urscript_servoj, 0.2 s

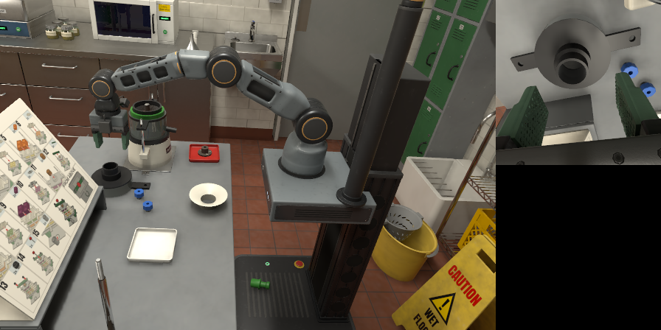R joints 0 55 54 0 72 -87, 665 4 974, -1 1 -100, -100 5 1, 70. Torso joints 521. Base. Camera 356 991 1555, -10 -84 -54, -99 6 9
servoj([-0.0042, 0.9570, 0.9408, 0.0073, 1.2511, -1.5195])
rq_move(66)
set_torso([0.521])
set_base([0.000, 0.000, 0.0000])

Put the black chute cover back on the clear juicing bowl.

servoj([-0.0211, 1.0440, 0.8831, 0.0116, 1.2186, -1.5513])
set_base([0.000, 0.000, 0.0002])
